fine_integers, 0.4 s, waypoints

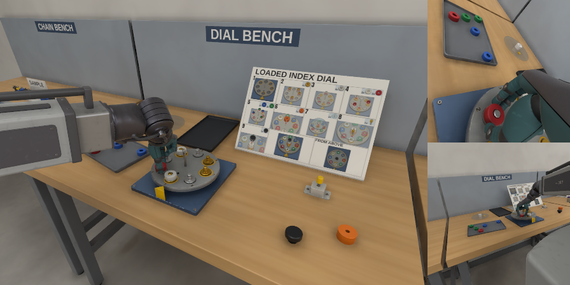R 596 -127 64, 0 0 -100, 77 64 0, 29, tips 15 25 122, 23 70 123, 7 69 123, -8 30 70, -18 31 63. Base. Camera 138 -590 494, 74 45 -50, 50 -86 -3
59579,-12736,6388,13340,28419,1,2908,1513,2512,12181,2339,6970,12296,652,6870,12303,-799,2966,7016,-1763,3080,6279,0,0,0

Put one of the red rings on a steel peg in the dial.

59648,-12741,6520,13334,28420,-5,3097,1513,2394,12189,2339,7070,12296,652,6970,12303,-798,2966,7012,-1737,3088,6267,-1,0,-1
